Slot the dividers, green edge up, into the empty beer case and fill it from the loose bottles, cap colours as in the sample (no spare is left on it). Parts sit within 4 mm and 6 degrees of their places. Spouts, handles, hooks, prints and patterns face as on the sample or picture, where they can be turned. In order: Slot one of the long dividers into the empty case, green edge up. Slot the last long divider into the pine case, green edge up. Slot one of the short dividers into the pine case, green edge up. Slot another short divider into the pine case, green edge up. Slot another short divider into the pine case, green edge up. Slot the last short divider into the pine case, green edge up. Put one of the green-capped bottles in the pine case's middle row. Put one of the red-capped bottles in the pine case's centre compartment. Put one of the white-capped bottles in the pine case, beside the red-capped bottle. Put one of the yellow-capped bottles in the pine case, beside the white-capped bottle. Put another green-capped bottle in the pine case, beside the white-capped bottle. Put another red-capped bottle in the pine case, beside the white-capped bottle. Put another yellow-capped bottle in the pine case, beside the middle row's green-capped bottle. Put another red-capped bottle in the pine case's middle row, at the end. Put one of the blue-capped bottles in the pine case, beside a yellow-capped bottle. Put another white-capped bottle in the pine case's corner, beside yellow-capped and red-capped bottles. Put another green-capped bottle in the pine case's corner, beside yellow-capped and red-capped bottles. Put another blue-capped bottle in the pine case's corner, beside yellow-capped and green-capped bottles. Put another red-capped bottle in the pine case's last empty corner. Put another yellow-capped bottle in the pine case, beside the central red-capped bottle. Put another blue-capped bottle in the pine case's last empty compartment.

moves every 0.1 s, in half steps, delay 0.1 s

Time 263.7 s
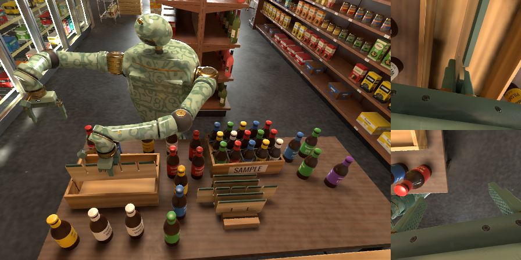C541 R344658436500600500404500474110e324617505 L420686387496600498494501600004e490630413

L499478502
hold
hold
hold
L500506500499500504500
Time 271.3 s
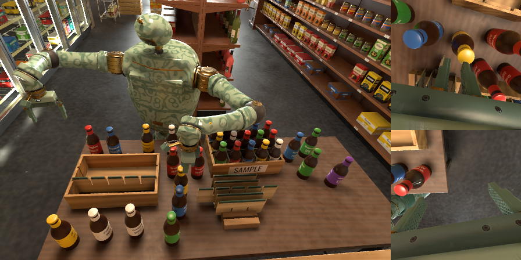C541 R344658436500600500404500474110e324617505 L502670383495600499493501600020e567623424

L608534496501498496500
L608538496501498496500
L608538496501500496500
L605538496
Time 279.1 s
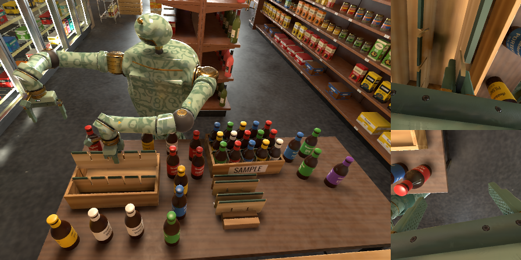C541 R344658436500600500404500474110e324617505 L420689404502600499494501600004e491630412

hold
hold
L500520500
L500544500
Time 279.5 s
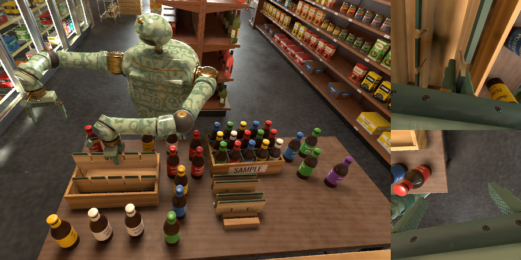C541 R344658436500600500404500474110e324617505 L420692404502600499494502600004e491632412

L502560501
L502564501
L502560501
L502548501
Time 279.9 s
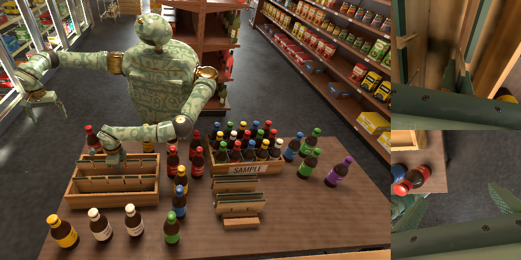C541 R344658436500600500404500474110e324617505 L420704404502600499494501600004e491639414

L502530501
L502512501500500500516
hold
L500500500
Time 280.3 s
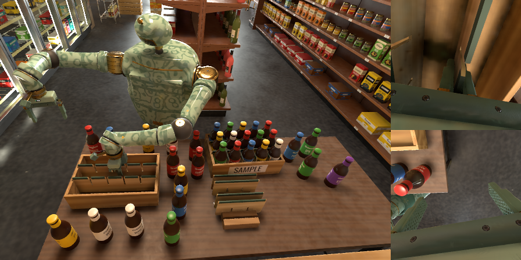C541 R344658436500600500404500474110e324617505 L420710404502600499494501600020e490643415

hold
hold
hold
L502472501
L502442501
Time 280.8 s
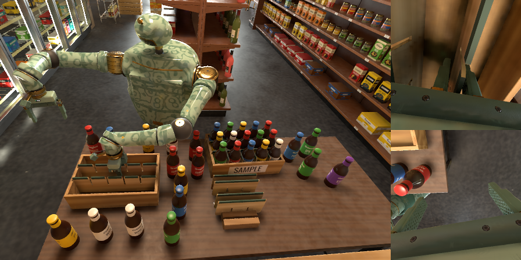C541 R344658436500600500404500474110e324617505 L420710404502600499494501600020e490643415

L503416500
L510402497
L539410490
L568428482
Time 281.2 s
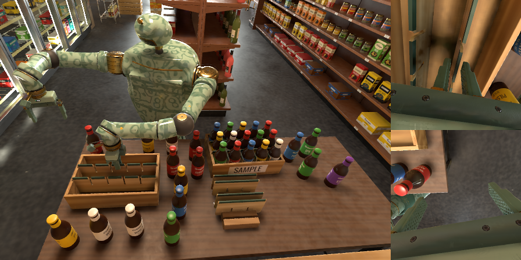C541 R344658436500600500404500474110e324617505 L421694404501600498494502600020e492633412

L587448474
L597464470
L602472471
L603472472
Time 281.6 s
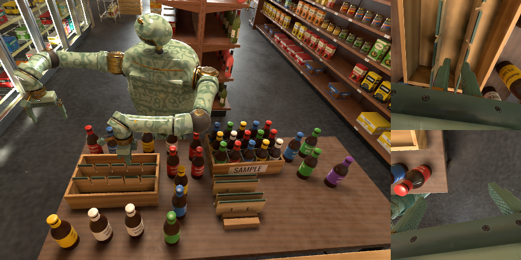C541 R344658436500600500404500474110e324617505 L441681398501600499494501600020e515624407

L605474470
L603474469
L603472469
L602472471501498498500e588496521
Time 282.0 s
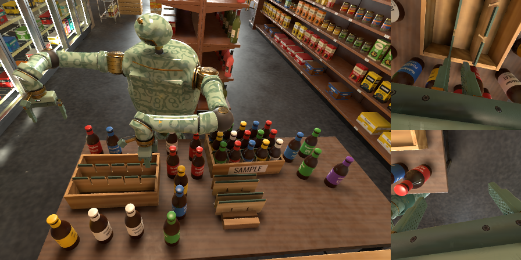C541 R344658436500600500404500474110e324617505 L463675392501600499494501600020e536621409

L602476471
L605482470
L606488469
L606496469
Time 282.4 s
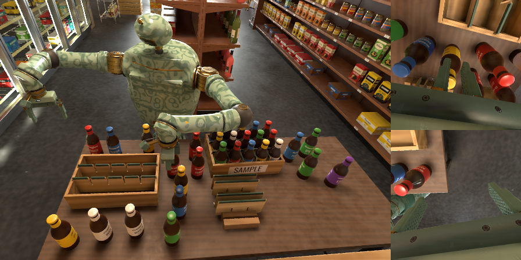C541 R344658436500600500404500474110e324617505 L482670386501600500493500600020e549621413

L605506470
L603514469
L602524471
L599528471
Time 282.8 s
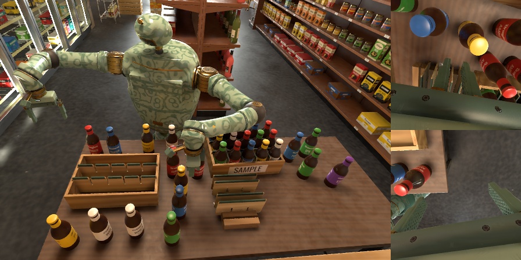C541 R344658436500600500404500474110e324617505 L505671379501600500493500600020e563623421

L599532471
L598532473
L598532473
L599534471
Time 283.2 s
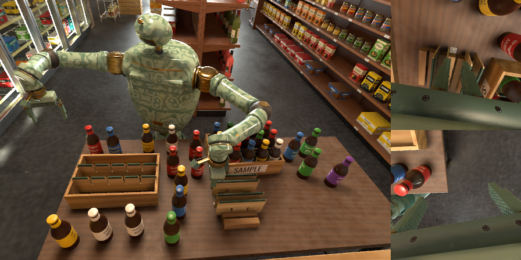C541 R344658436500600500404500474110e324617505 L527678373501600501493499600020e572627429

L599534471
L595532473
L580526476
L558518482
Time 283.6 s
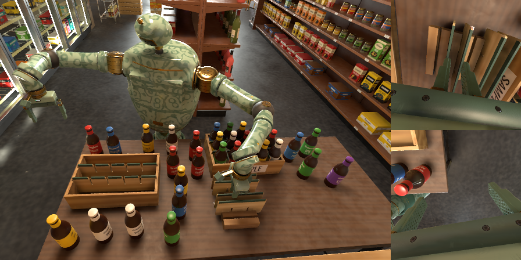C541 R344658436500600500404500474110e324617505 L548686367501600501493499600020e576630433

L530508491
hold
hold
hold
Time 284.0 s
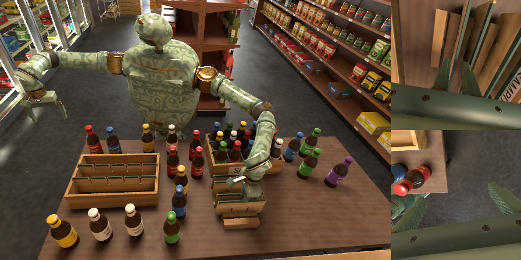C541 R344658436500600500404500474110e324617505 L557688364501600500493500600020e576631433

L500500500
hold
L499512502
L499532502
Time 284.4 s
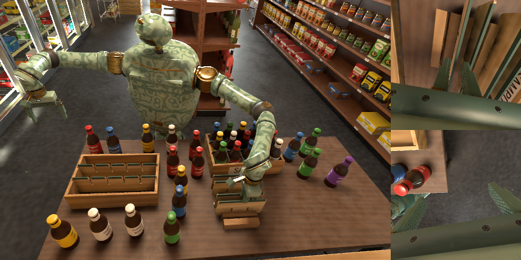C541 R344658436500600500404500474110e324617505 L556689364501600500493500600020e576631433

L500554500
L500570500499498502500
L502574501
L502562501500500500500
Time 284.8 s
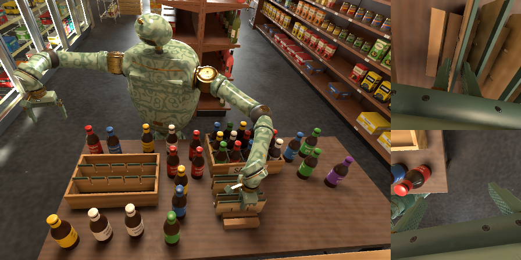C541 R344658436500600500404500474110e324617505 L556702364501600500492500600020e576635433

L500540500
L499518502
L499506502500500500480
L500502500
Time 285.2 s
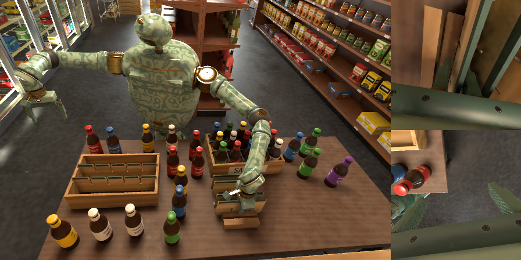C541 R344658436500600500404500474110e324617505 L556709364501600500493500600020e574638432

hold
hold
L502488501
L502466501
L500444500
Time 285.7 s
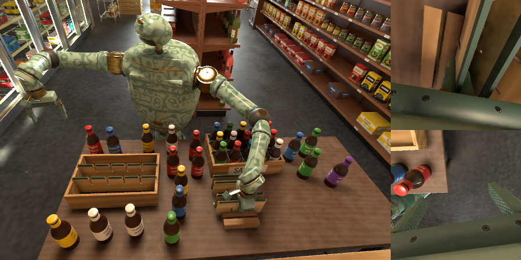C541 R344658436500600500404500474110e324617505 L557708364501600501493500600004e575637433

L499432502
L500426500e508468503
L500422500
L502424501500500500500
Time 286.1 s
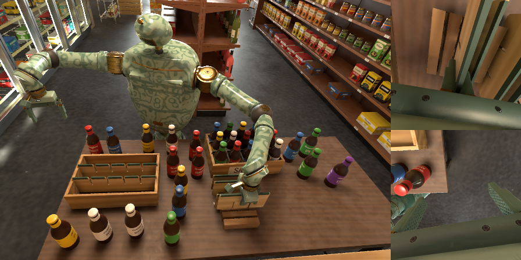C541 R344658436500600500404500474110e324617505 L556695364501600500493500600004e576633433

L502434501
L500454500
hold
L500496500
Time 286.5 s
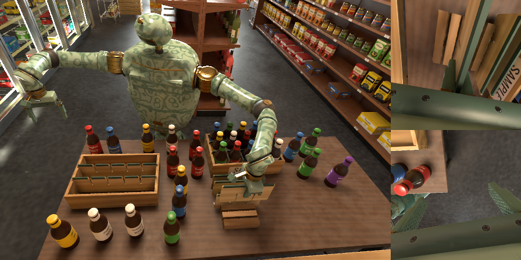C541 R344658436500600500404500474110e324617505 L557681364501600500493500600004e577628433

hold
hold
L475486506500508500500
L447470512500518500500
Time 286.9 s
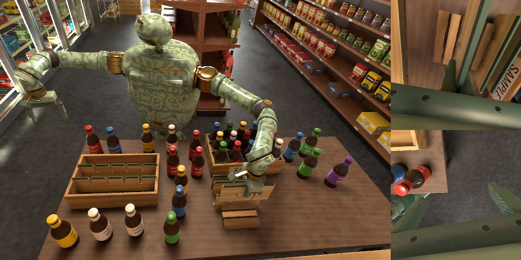C541 R344658436500600500404500474110e324617505 L556681364501600500493500600004e577628433

L425456518500526500500
L413450520500530500500
L407446521500530500500
L406446523502532501500
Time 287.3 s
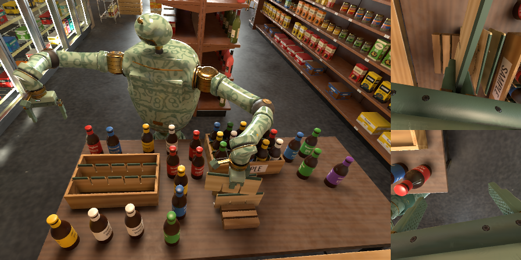C541 R344658436500600500404500474110e324617505 L536669368501600499516500599004e573625430

L404450522502532501500
L401454522502532501500
L397468524500532500500
L395484524500532500500
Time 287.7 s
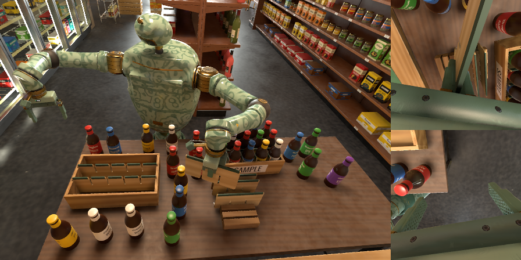C541 R344658436500600500404500474110e324617505 L515660373501600500540500592004e565621422

L395494524502532501500
L393498523502532501500
L392498524499532502500
L392498524499532502500
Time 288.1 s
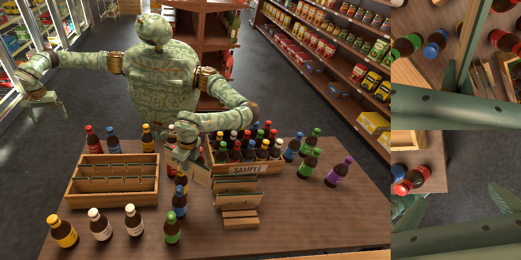C541 R344658436500600500404500474110e324617505 L491660378501600500561499579004e551620414

L393498526499532502500
L395500524500532500500
L393506523500532500500
L395514524499532502500
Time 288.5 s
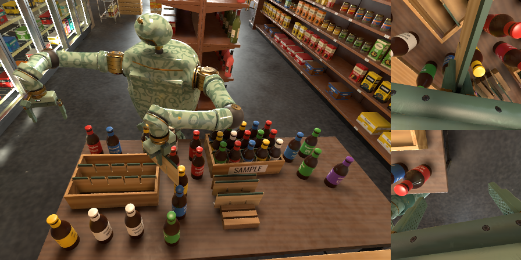C541 R344658436500600500404500474110e324617505 L470660382502600500576499565004e538620409

L396522525500530503500
L397526524500530503500
L396528523499532502500
L396530523499532502500
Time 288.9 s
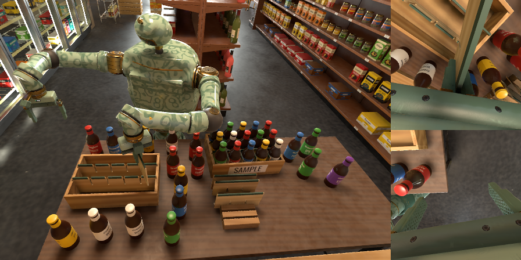C541 R344658436500600500404500474110e324617505 L447665387501600500590499544004e518623407

L397530524499532502500
L397530524499532502500
L397530524499532502500
L403534523499530502500
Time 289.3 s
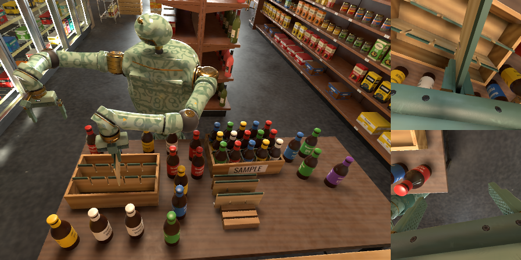C541 R344658436500600500404500474110e324617505 L424671392501600499598499521004e496628410

L432540515499522502500
L464546507499514502500
L490530500
L500510500
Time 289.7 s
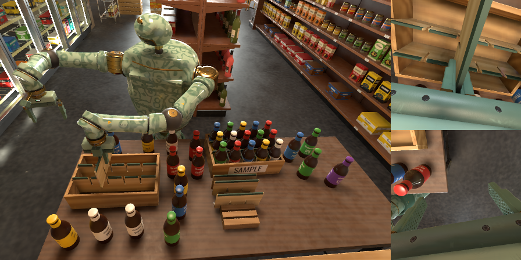C541 R344658436500600500404500474110e324617505 L411680395501600499600499506004e480633418

hold
hold
L503502500
L503506500
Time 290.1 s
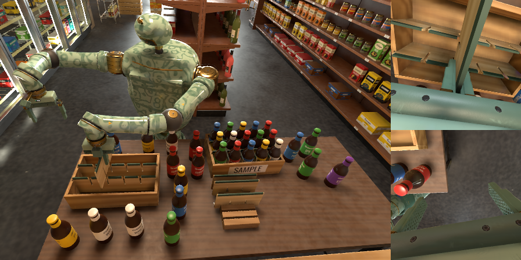C541 R344658436500600500404500474110e324617505 L412680395501600498600499506004e480634418

L502518501
L502528501
L502532501
L502536501
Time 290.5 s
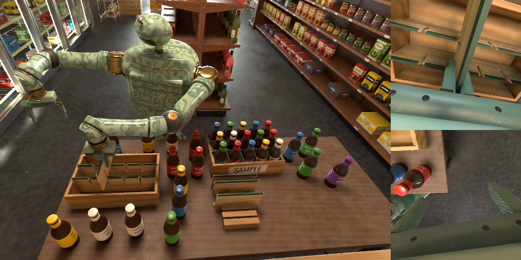C541 R344658436500600500404500474110e324617505 L412685395501600499600499506004e480637418

L500542500
L500550500
L500560500
L502568501
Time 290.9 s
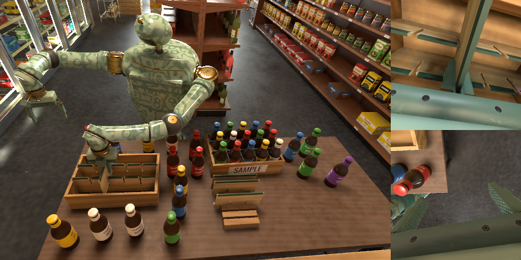C541 R344658436500600500404500474110e324617505 L412696395501600499600499506004e480642420

L502566501
L499554502
L499532502
L502514501500500500516
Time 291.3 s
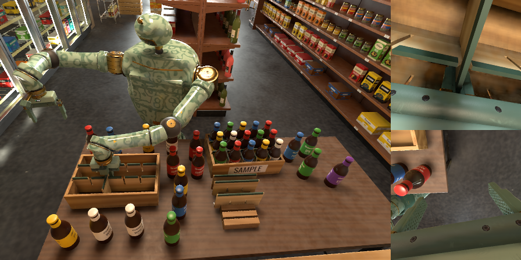C541 R344658436500600500404500474110e324617505 L412709395501600499600499506004e478649423

hold
hold
hold
hold
hold
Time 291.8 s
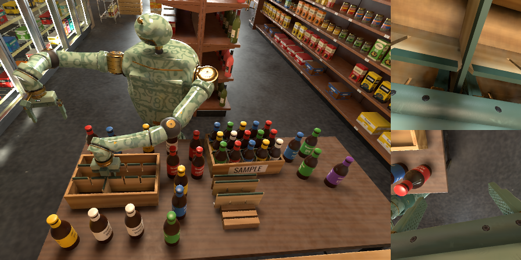C541 R344658436500600500404500474110e324617505 L412710395501600499600499506020e478650423

L500470500
L500440500
L506414499
L514402498500498500500
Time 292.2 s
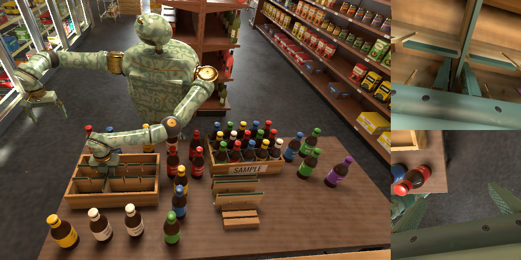C541 R344658436500600500404500474110e324617505 L412702395501600499600499506020e479647422

L541410494500486500500
L571428490500476500500
L595450486501470498500
L604466485503466500500
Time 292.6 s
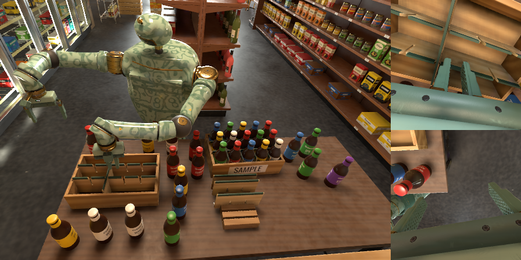C541 R344658436500600500404500474110e324617505 L423684393500600498598500518020e489640414

L606472484503466500500
L608472483501466498500
L609474484501466498500
L609474484501466498500
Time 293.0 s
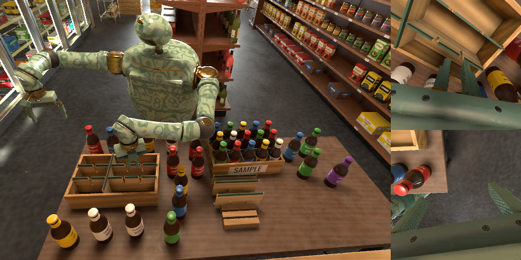C541 R344658436500600500404500474110e324617505 L446678390500600498590500543020e512635408

L608474483501466498500
L608474483503466500500
L609476484503466500500
L609480484501466498500
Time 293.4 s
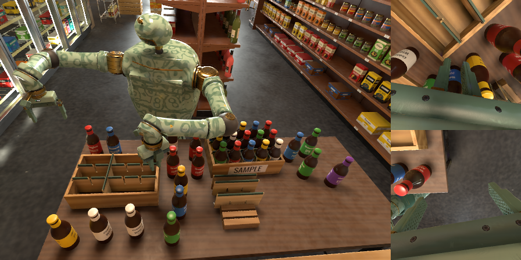C541 R344658436500600500404500474110e324617505 L469672386500600499577501564020e534629409

L610486482501466498500
L610494482501466498500
L610502482501466498500
L609510484501468498500
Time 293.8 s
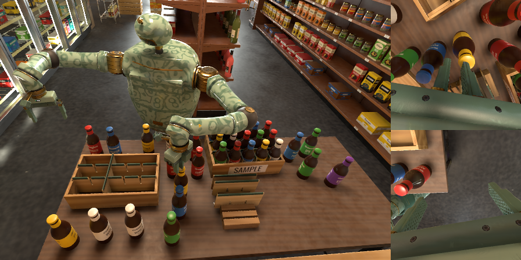C541 R344658436500600500404500474110e324617505 L493670382501600499558500581020e553626415

L608520483500468500500
L605528483500466500500
L605532483501466498500
L605534483501468498500
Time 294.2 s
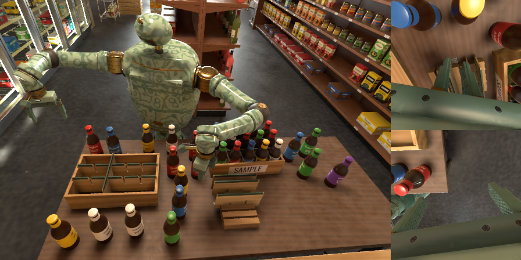C541 R344658436500600500404500474110e324617505 L516675378500600500536500593020e568627425

L604534485498468499500
L604534485498466499500
L602534483500466500500
L599534484500468500500
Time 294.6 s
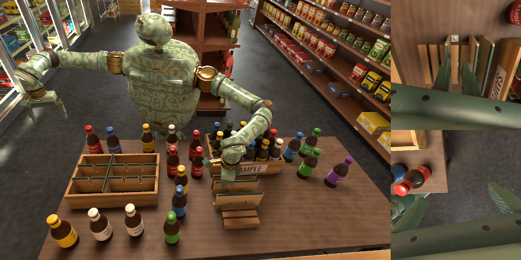C541 R344658436500600500404500474110e324617505 L539683375500600500511500599020e577629434

L584528487498474499500
L563520491498480499500
L534510496
hold
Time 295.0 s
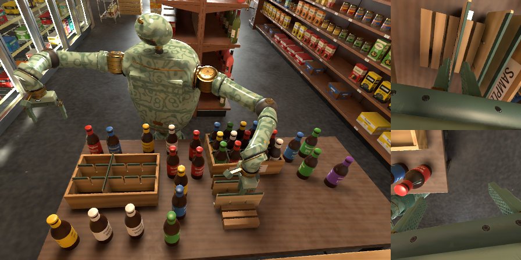C541 R344658436500600500404500474110e324617505 L556688372500600500493500600020e581630439

L500498500500500500500
hold
hold
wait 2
L497498500
